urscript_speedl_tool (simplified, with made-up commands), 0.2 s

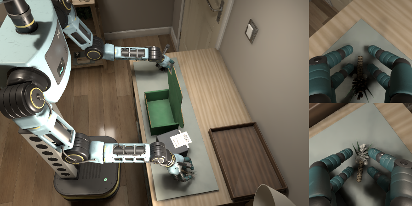R 162 1045 367, 61 79 -6, -31 17 -94, 24, tips 19 -20 131, 19 20 131, -19 20 131, -19 -20 131. L 96 1048 1043, 38 78 50, 80 0 -61, 23, tips 19 20 131, 19 -20 131, -19 -20 131, -19 20 131. Base. Camera 1086, 1 82 58, 100 -2 0

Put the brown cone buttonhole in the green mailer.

right: speedl(in_tool([0.000, 0.001, -0.002, 0.00, 0.00, 0.00]), a=5)
right: rq_move(199)
right: set_thumb([0.000, 0.000, 0.000])
right: set_index([0.000, 0.000, 0.000])
right: set_middle([0.000, 0.000, 0.000])
right: set_ring([0.000, 0.000, 0.000])
left: speedl(in_tool([0.000, -0.001, -0.003, 0.00, 0.00, 0.00]), a=5)
left: rq_move(201)
left: set_thumb([0.000, 0.000, 0.000])
left: set_index([0.000, 0.000, 0.000])
left: set_middle([0.000, 0.000, 0.000])
left: set_ring([0.000, 0.000, 0.000])
set_base([0.000, 0.000, 0.00])
